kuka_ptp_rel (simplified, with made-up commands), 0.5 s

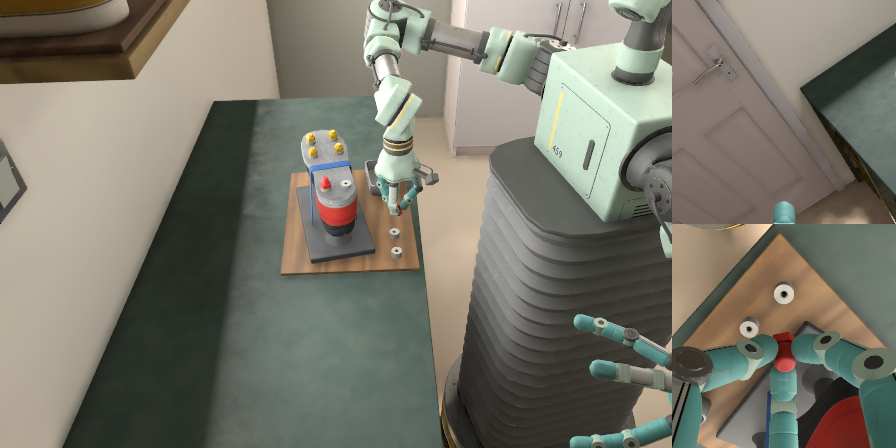R joints 105 34 -107 122 -111 91 -124, 406 -127 160, 0 0 -100, 100 4 0, 11, tips 0 -13 146, 12 7 146, -12 7 147. L joints -5 45 69 120 -103 95 -141, 359 478 370, 89 -45 -7, -45 -89 -2, 142, tips 0 82 147, 71 -41 147, -71 -41 147. Torso joints 405. Base. Camera 679 778 927, -11 -75 -65, -98 20 -6

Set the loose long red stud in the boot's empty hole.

R: PTP_REL {A1 10.78, A2 0.98, A3 1.09, A4 -11.95, A5 8.56, A6 9.57, A7 -17.96}
R: GRIP(0.0)
L: PTP_REL {A1 0.04, A2 0.02, A3 -0.11, A4 0.02, A5 -0.05, A6 -0.06, A7 0.06}
